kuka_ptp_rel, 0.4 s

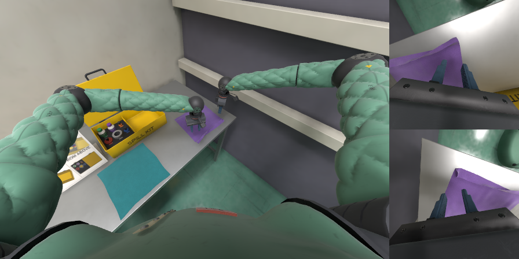R joints 89 43 -115 94 -93 64 -18, 807 -254 94, 0 0 -100, -94 35 0, 36. L joints 77 23 -101 107 -107 78 -85, 644 -60 93, 0 0 -100, -15 99 0, 35. Torso joints 799. Base. Head -5 52. Camera 141 -10 751, 61 -5 -79, -9 -100 0

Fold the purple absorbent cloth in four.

R: PTP_REL {A1 -0.19, A2 -1.38, A3 0.41, A4 -1.71, A5 0.57, A6 0.06, A7 -13.04}
R: GRIP(39.3)
L: PTP_REL {A1 -1.79, A2 1.03, A3 2.56, A4 -0.65, A5 -1.02, A6 1.82, A7 22.98}
L: GRIP(35.3)
SET_torso({t1 1.5})
